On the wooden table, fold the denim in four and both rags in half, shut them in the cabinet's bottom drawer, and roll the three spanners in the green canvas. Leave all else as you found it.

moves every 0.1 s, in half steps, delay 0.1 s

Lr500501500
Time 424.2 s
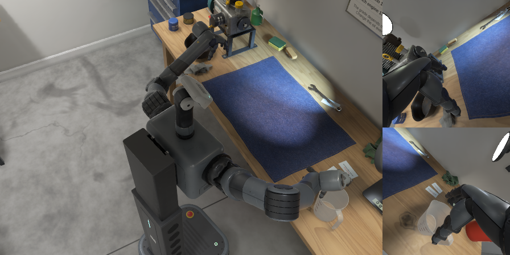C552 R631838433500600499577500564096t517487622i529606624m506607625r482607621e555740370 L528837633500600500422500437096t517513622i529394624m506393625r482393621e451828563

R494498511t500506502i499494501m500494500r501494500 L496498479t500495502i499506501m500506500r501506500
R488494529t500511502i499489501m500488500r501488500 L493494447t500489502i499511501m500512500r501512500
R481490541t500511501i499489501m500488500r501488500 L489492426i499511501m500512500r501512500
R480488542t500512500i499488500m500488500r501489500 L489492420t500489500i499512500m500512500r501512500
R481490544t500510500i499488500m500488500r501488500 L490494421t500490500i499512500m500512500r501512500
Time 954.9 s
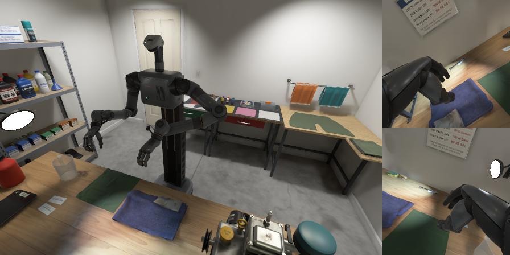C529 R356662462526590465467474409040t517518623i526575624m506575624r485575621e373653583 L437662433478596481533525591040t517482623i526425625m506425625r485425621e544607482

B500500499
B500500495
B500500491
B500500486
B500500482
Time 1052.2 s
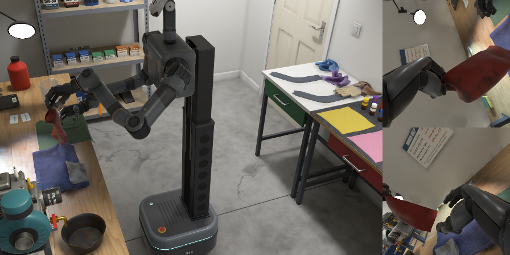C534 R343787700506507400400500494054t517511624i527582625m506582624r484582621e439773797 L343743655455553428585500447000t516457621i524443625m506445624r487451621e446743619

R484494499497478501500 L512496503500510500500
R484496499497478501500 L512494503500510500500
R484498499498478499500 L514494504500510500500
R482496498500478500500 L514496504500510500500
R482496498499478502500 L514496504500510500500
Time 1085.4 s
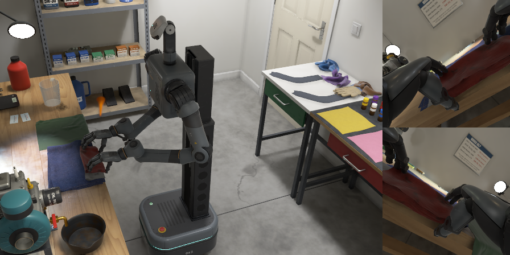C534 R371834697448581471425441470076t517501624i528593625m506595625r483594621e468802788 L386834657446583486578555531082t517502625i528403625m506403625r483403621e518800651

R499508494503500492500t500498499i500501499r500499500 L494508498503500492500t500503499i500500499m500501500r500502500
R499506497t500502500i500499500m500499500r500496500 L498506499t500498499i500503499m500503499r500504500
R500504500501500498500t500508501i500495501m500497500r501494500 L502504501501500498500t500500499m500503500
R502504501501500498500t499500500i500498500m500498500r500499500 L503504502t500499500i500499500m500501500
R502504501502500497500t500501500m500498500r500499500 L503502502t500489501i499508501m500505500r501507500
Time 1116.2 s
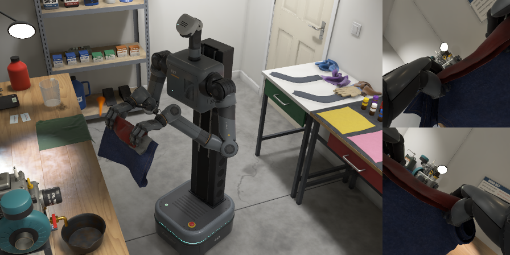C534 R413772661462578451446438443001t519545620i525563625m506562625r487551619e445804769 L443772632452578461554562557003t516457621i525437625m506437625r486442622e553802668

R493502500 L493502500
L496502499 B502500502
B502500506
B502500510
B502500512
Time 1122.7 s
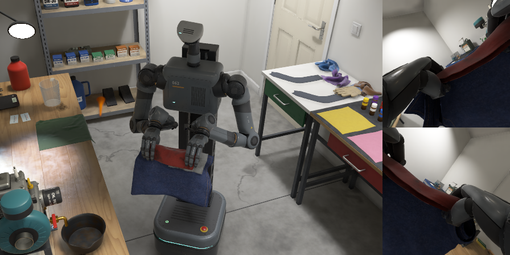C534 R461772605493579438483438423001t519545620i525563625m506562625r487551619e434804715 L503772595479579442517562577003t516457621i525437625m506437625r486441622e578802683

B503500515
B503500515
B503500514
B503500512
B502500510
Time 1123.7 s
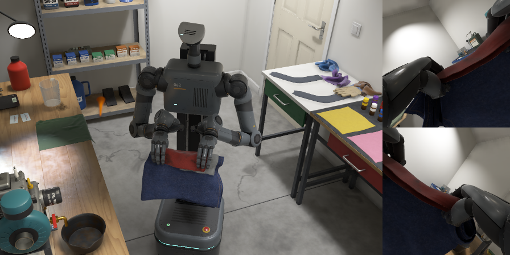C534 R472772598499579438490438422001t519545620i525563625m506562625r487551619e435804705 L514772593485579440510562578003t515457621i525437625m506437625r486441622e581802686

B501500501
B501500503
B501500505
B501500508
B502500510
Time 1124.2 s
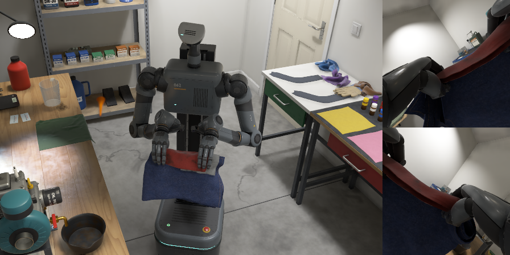C534 R473772598499579438490438422001t519545620i525563625m506562625r487551619e435804704 L515772593485579440509562578003t515457621i525437625m506437625r486441622e581802687

B503500512
B503500512
B503500514
B503500515
B504500516
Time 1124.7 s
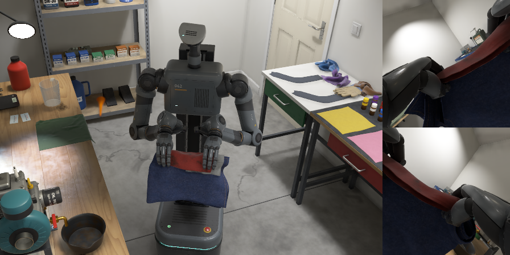C534 R478772595502579438494438422001t519545620i525563625m506562625r487551619e436804700 L521772592488579439506562579003t515457621i525437625m506437625r486441622e583802689

B504500516
B504500517
B503500517
B504500517
B504500517
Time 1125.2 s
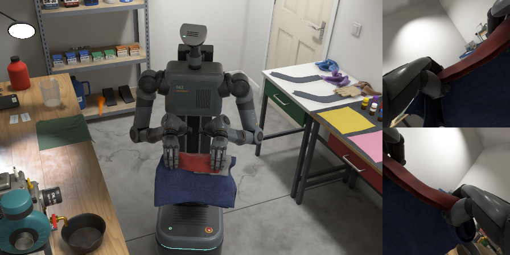C534 R486772591506579438499438421001t519545620i525563625m506562625r487551619e437804693 L529772591492579439501561579003t515457621i525437625m506437625r486441622e585802692

B504500517
B503500516
B503500515
B503500513
B503500512
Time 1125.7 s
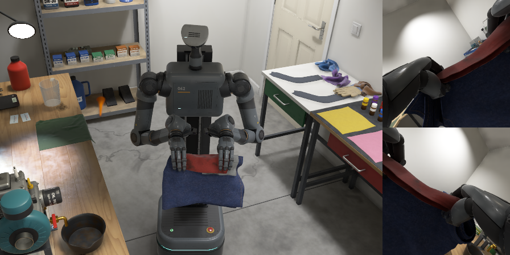C534 R495772589510579439504438421001t519545620i525563625m506561625r487551619e439804687 L537772590496579438496562579003t515457621i525437625m506437625r486441622e587802695

B502500511
B502500509
B502500507
B501500505
hold
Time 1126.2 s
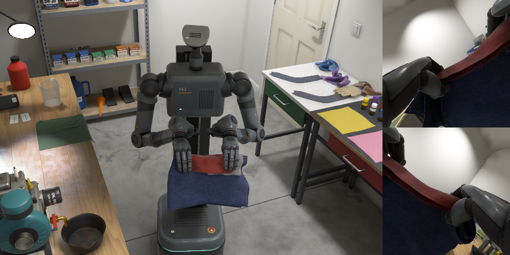C534 R500772587512579439507438422001t519545620i525563625m506561625r487551619e440804683 L542772591498579438493562579003t515457621i525437625m506437625r486441622e588802696

B500500501
B501500501
B501500503
B501500505
B501500507
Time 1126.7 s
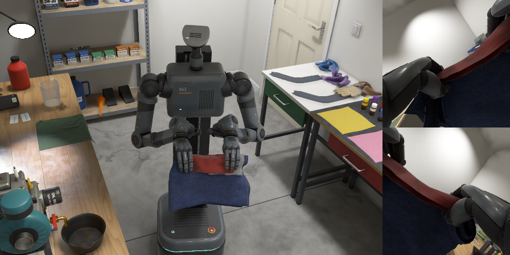C534 R501772587512578439507438422001t519545620i525563625m506561625r487551619e441804682 L543772591498579438493562578003t515457621i525437625m506437625r486441622e588802697

B502500509
B503500511
B503500513
B503500514
B503500515
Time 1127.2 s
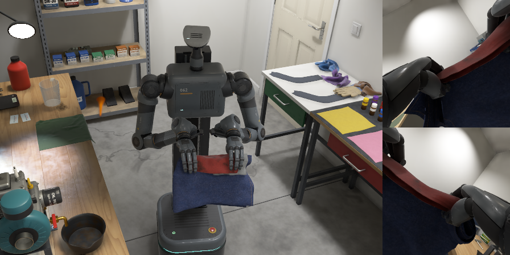C534 R506772585515579440510438422001t519545620i525563625m506561625r487551619e442804679 L548772591501579438490562578003t515457621i525437625m506437625r486441622e589802699

B503500516
B504500517
B504500517
B504500517
B504500517
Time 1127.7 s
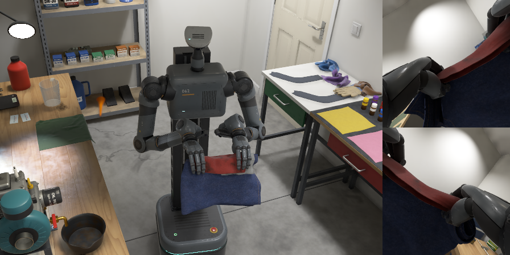C534 R514772584518579441515438423001t519545620i525563625m506561625r487551619e445804673 L556772592504579438485562577003t515457621i525437625m506437625r486441622e590802702

B504500517
B503500516
B503500516
B503500515
B503500514
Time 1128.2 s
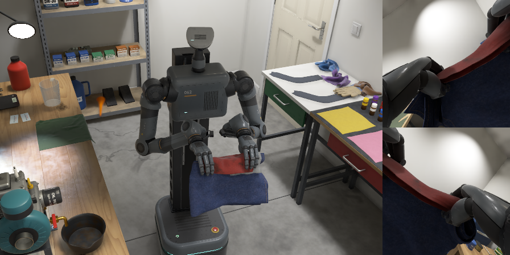C534 R523772582522579442520438424001t519545620i525563625m506561625r487551619e448804668 L564772593508579439480562576003t515457621i525438625m506437625r486441622e591802705

B503500512
B503500510
B502500509
B502500507
B501500506
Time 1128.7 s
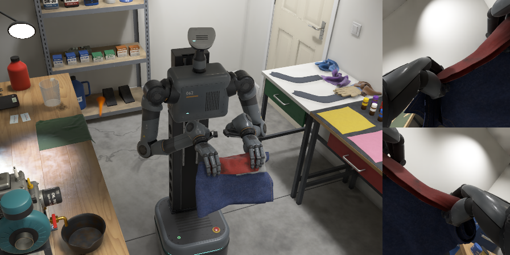C534 R529772582524579443523438425001t519545620i525563625m506561625r487551619e451804664 L569772594511579439477562575003t515457621i525438625m506437625r486441622e592802707

hold
hold
B501500501
B501500503
B501500505
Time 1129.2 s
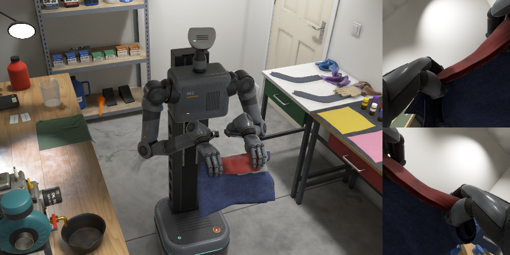C534 R531772582525578443524438425001t519545620i525563625m506561625r487551619e451804662 L571772595512579439476562575003t515457621i525438625m506437625r486441622e592802708

B501500507
B502500509
B503500511
B503500513
B503500514
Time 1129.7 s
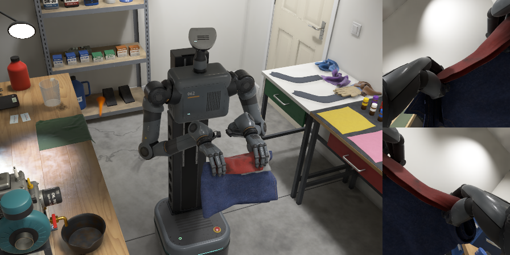C534 R535772582527578444526438426001t519545620i525563625m506561625r487551619e454804659 L575772596514579440473562574003t515457621i525438625m506437625r486441622e592802710

B503500515
B503500516
B504500516
B504500517
B504500517
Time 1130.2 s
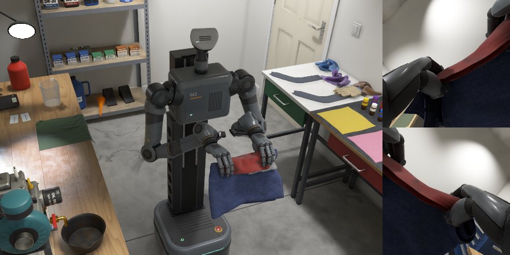C534 R542772582530578446530438427001t519545620i525563625m506561625r487551619e457804655 L582772598517579440470562573003t515457621i525438625m506437625r486441622e593802713

B504500518
B504500517
B503500516
B503500515
B503500515
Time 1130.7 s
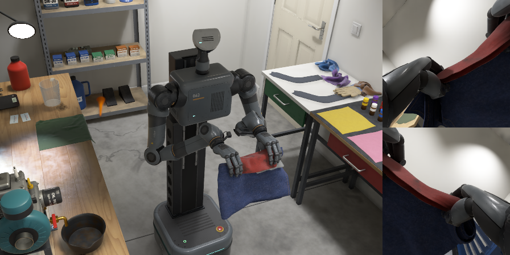C534 R552772582534579448535438430001t519545620i525563625m506561625r487551619e462804649 L590772601521579442465562570003t515457621i525438625m506437625r486441622e593802717

B503500514
B503500512
B503500510
B502500509
B501500507
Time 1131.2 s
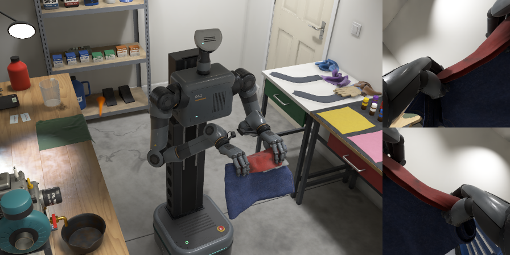C534 R558772583536579450538438431001t519545620i525563625m506561625r487551619e465804646 L595772603524579443462562569003t515457621i525438625m506437625r486441622e593802719

B501500505
hold
B501500501
B501500502
B501500505
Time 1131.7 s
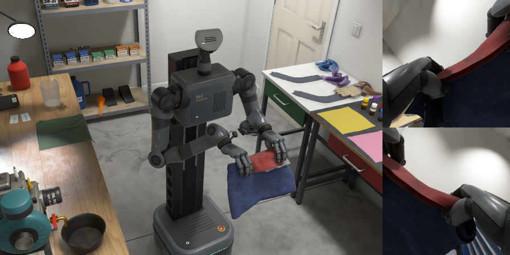C534 R561772583537579450539438432001t519545620i525563625m506561625r487551619e466804645 L597772604525579443460562568003t515457621i525438625m506437625r486441622e594802720

B501500508
B502500511
B503500513
B503500515
B503500516
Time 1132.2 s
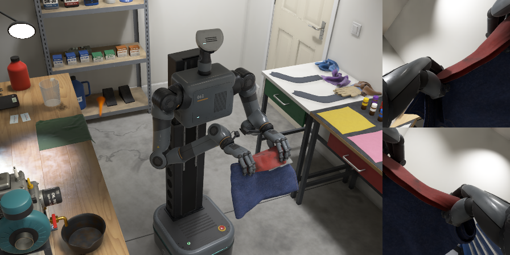C534 R566772584539578451542438433001t519545620i525563625m506561625r487551619e469804642 L601772607527579444458562567003t515457621i525438625m506437625r486441622e593802722

B504500516
B504500516
B504500516
B503500515
B503500513
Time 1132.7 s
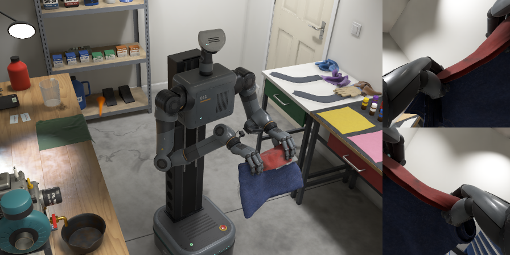C534 R573772586541579454545438436001t519545620i525563625m506561625r487551619e473804639 L608772610530579446454562564003t515457621i525438625m506437625r486441622e593802725

B502500511
B502500509
B501500506
hold
B506500501
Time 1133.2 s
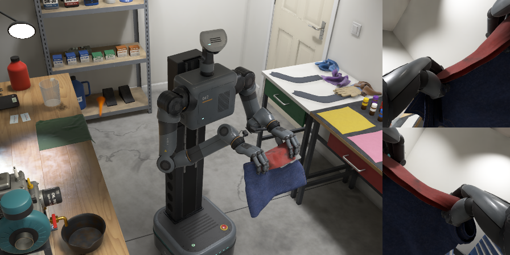C534 R579772587543579455548438438001t519545620i525563625m506561625r487551619e477804636 L612772613532579447452562562003t515457621i525438625m506437625r486441622e593802727

B518500500
B531500500
B536500500
B530500500
B515500500
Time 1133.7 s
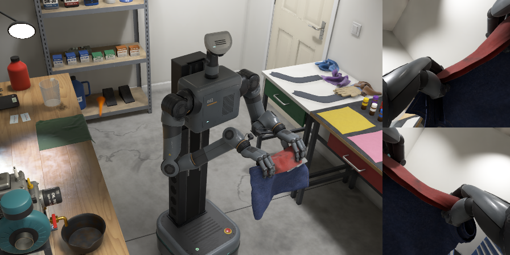C534 R587773577543579456548439437001t520545620i525563625m506561625r487551619e485804625 L620773602532579447452561562003t515457621i525438625m506437625r486441622e602802716

hold
B499500500
B501500500
hold
B503500500
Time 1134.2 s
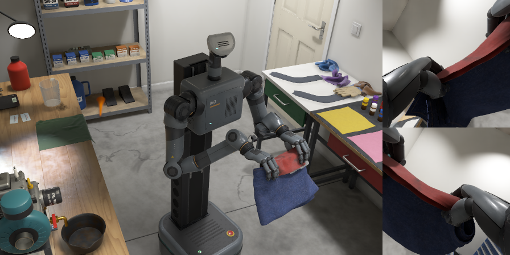C534 R587771577543578455548438438001t520545620i525563625m506561625r487551619e486804624 L620771603532578447452562562003t515457621i525438625m506437625r486441622e602802715

B504500500
B504500500
B504500500
B505500500
B506500500
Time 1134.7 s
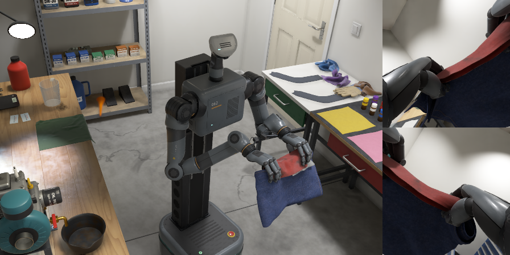C534 R589772574543578455548438438001t520545620i525563625m506561625r487551619e487804622 L622772600532578447452562562003t514457621i525438625m506437625r486441622e604802713

B507500500
B507500500
B507500500
B507500500
B508500500
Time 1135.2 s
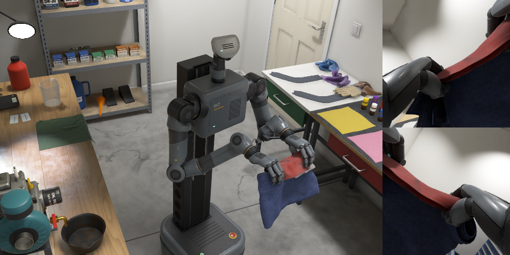C534 R591772571543579455548438438001t520545620i525563625m506561625r487551619e489804620 L625772597532579447452562562003t515457621i525438625m506437625r486441622e606802711

B509500500
B509500500
B509500500
B510500500
B510500500
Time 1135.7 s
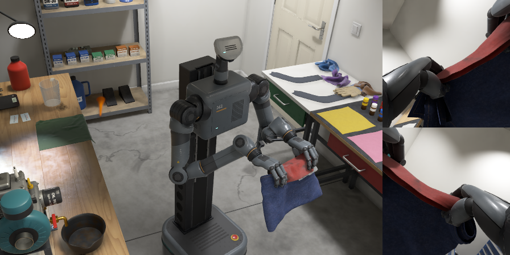C534 R594772567543579455548438438001t520545620i525563625m506561625r487551619e492804616 L628772593532579447452562562003t515457621i525438625m506437625r486441622e608802707

B510500500
B510500500
B511500500
B511500500
B511500500
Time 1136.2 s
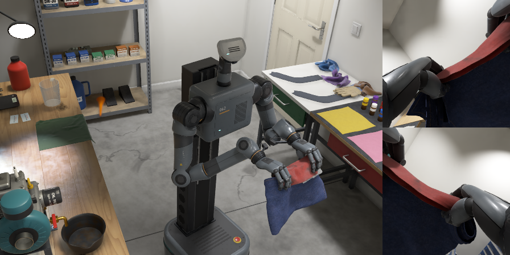C534 R598772562543578455548438438001t520545620i525563625m506561625r487551619e496804611 L631772588532579447452562562003t515457621i525438625m506437625r486441622e613802701

B511500500
B511500501
B511500501
B511500500
B511500500
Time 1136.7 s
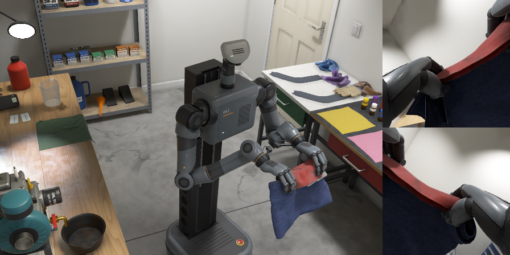C534 R601772558543579456548438438001t520545620i525563625m506561625r487551619e499804607 L635772584532579447452562562003t515457621i525438625m506437625r486441622e615802698

B511500500
B510500500
B510500500
B510500500
B510500500
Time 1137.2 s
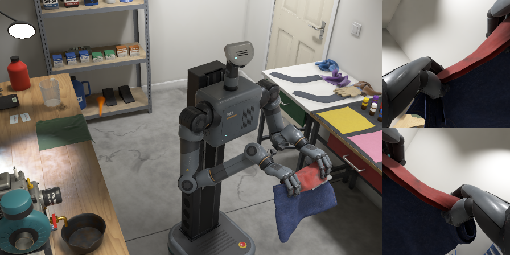C534 R605772554543579456548438438001t520545620i525563625m506561625r487551619e503804602 L638772579532579447452562562003t515457621i525438625m506437625r486441622e619802693

B510500500
B510500500
B509500500
B509500500
B508500500
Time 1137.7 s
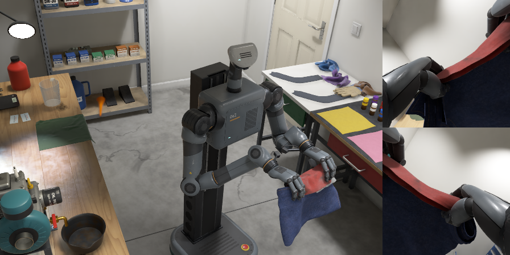C534 R608772549543579456548438438001t520545620i525563625m506561625r487551619e506804598 L641772575532579447452562562003t515457621i525438625m506437625r486441622e622802689

B508500500
B507500500
B507500500
B506500500
B506500500
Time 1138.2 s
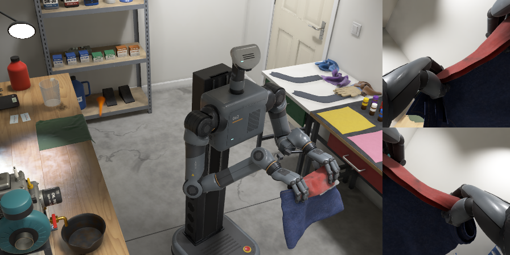C534 R611772546543579456548438438001t520545620i525563625m506561625r487551619e508804594 L644772572532579447452562562003t515457621i525438625m506437625r486441622e625802685

B505500500
B505500500
B504500500
B503500500
B503500500
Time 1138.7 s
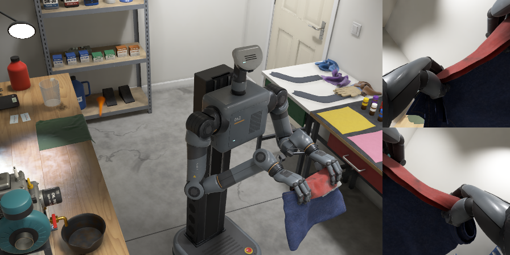C534 R612772544543579456548438438001t520545620i525563625m506561625r487551619e510804592 L646772570532579447452562562003t515457621i525438625m506437625r486441622e626802683

hold
B502500500
hold
B502500500
B511500500
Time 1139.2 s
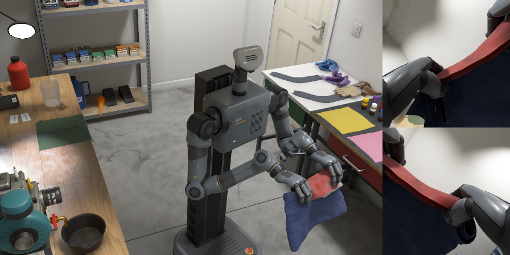C534 R613772543543579456548438438001t520545620i525563625m506561625r487551619e511804591 L646772569532579447452562562003t515457621i525438625m506437625r486441622e627802682

B525500501
B535500501
B535500501
B524500500
hold
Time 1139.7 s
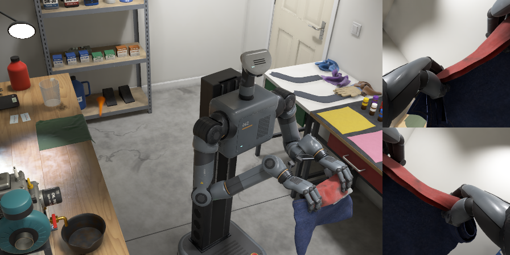C534 R621773532543579456548439438001t520545620i525563625m506561625r487551619e519804581 L655773558532579447451561562003t515457621i525438625m506437625r486441622e635802672

hold
B499500500
B501500500
B503500500
B504500500
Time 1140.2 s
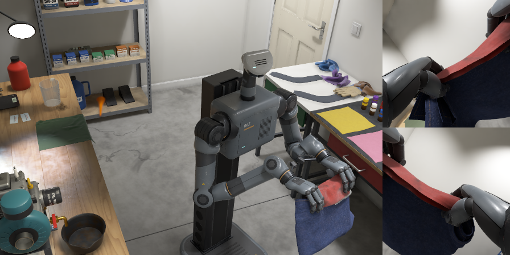C534 R622772531543578455548438438001t520545620i525563625m506561625r487551619e520804579 L655772557532578447452562562003t515457621i525438625m506437625r486441622e636802670

B504500500
B504500500
B505500500
B506500500
B506500500
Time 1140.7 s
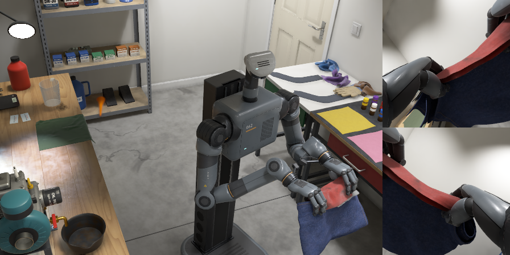C534 R624772529543578455548438438001t520544620i525563625m506561625r487551619e522804577 L657772555532578447452562562003t515457621i525438625m506437625r486441622e638802668

B506500500
B507500500
B508500500
B508500500
B508500500
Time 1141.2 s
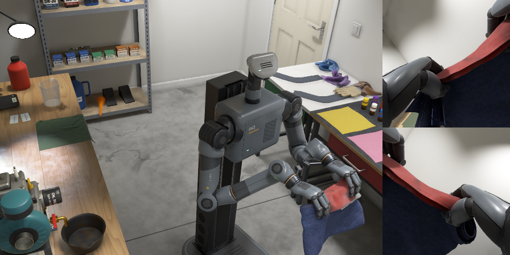C534 R626772526543578456548438438001t520545620i525563625m506561625r487551619e524804574 L660772552532579447451562562003t515457621i525438625m506437625r486441622e640802665

B509500500
B509500500
B509500500
B510500500
B510500500
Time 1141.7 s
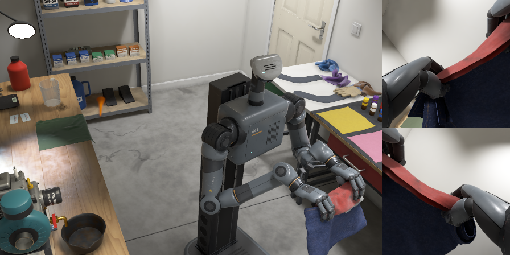C534 R629772522543579456548438438001t520544620i525563625m506561625r487551619e527804570 L663772548532579447451562562003t515457621i525438625m506437625r486441622e643802661

B510500500
B510500500
B511500500
B511500501
B511500501
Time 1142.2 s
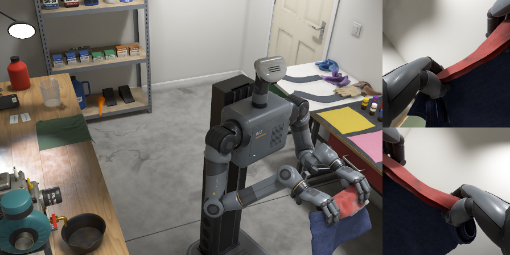C534 R633772517543578456548438438001t520545620i525563625m506561625r487551619e531804565 L666772543532579447451562562003t515457621i525438625m506437625r486441622e647802656

B511500500
B511500500
B511500500
B511500500
B511500500
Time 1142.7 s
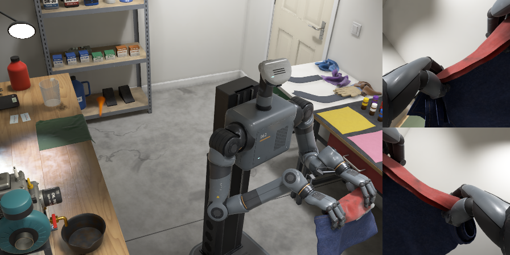C534 R636772513543579456548438438001t520545620i525563625m506561625r487551619e534804561 L669772539532579447451562562003t515457621i525438625m506437625r486441622e650802653

B511500500
B510500500
B510500500
B510500500
B510500500
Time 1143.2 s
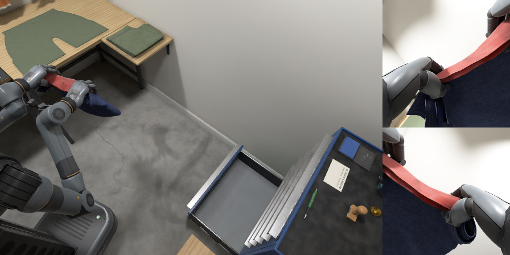C558 R400703423518579559531438572001t520544620i525563625m506561625r487551619e407734310 L361703440531579554469562428003t515457621i525438625m506437625r486441622e271732368

B510500500
B509500500
B509500500
B508500500
B508500500
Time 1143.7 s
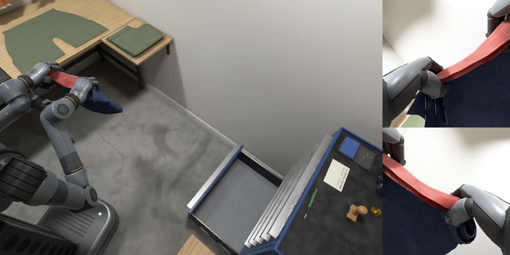C558 R402703428518579559531438572001t520545620i525563625m506561625r487551619e409734315 L363703445531579554469562428003t515457621i525438625m506437625r486441622e273732373

B507500500
B507500500
B507500500
B506500500
B505500500
